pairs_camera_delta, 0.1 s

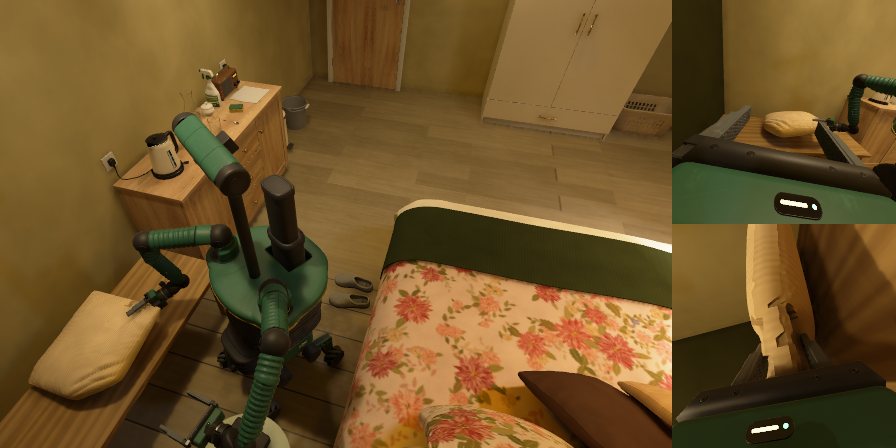R -947 431 1828, -77 59 -23, 20 57 79, 56. L -506 597 1248, -90 -25 36, 43 -61 67, 110. Base. Camera 2209, -1 -70 -71

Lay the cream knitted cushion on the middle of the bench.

R: position x=+7 y=+17 z=+25 rotation rx=-0.4 ry=-0.3 rz=+0.3 grip=-9 | L: position x=+0 y=+0 z=+0 rotation rx=-0.1 ry=-0.1 rz=+0.0 | base forward=+0 left=+0 turn_left=+0.0
